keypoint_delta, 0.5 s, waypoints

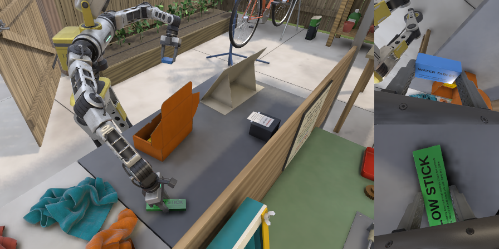R -78 840 537, 34 94 1, 2 0 -100, 42. L -108 635 1357, -17 88 -44, 93 0 -36, 64. Base. Camera 1659, 0 64 77, 100 0 0

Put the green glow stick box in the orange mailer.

R501482500498500495498500504 L500500499496500503504500500 B500500500
